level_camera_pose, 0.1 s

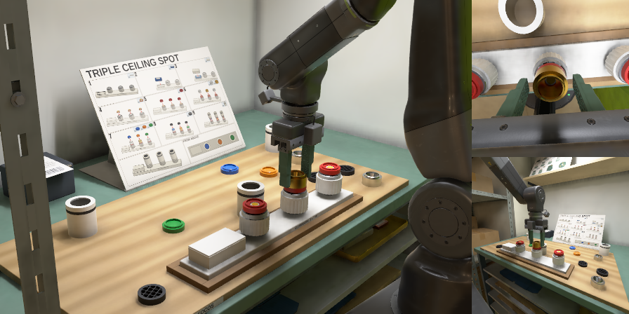R 125 454 1083, 0 100 0, 67 0 75, 59. Base. Camera 574, 1 36 93, 100 -1 0
R531614521500600500567500575059 B500500500

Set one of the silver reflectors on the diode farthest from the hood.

R531609521
